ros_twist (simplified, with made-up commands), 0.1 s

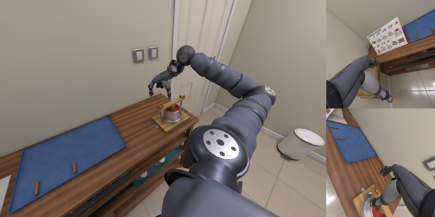R 360 -478 1141, 0 0 -100, 99 16 0, 85, tips 15 -3 125, 24 97 126, 7 96 125, -10 40 66, -22 39 60. L 310 461 1235, 0 0 -100, -100 0 0, 96, tips 15 12 123, 21 -106 124, 4 -106 125, -13 -107 122, -28 -104 102. Base. Head -59 39. Camera 95 -73 1440, 41 -67 -63, -85 -52 0

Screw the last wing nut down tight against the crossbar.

finished: true
